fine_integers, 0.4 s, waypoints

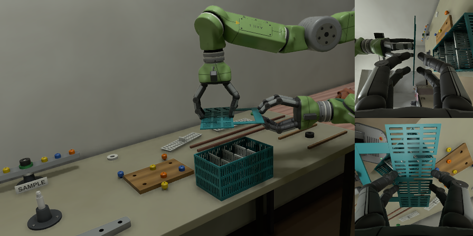R 593 75 224, 0 -1 -100, 96 27 0, 69, tips 18 -41 147, 18 44 147, -18 44 147, -18 -44 147. L 464 42 210, 97 26 0, 0 0 -100, 14, tips 18 15 147, 18 -15 147, -18 -14 146, -18 15 146. Base. Camera 344 937 488, 38 -88 -29, -92 -37 -9
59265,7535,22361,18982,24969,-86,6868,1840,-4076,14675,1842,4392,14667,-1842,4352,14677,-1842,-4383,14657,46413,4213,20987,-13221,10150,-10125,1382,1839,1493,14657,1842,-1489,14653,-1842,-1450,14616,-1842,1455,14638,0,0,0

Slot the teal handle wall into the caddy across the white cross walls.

59267,7545,22397,18988,24968,-92,5410,1840,-3118,14567,1842,2835,14560,-1842,2797,14555,-1842,-2850,14525,47538,4513,20914,-13219,10186,-10125,0,1839,664,14659,1842,-712,14662,-1842,-844,14622,-1842,742,14645,-28,-2,-1
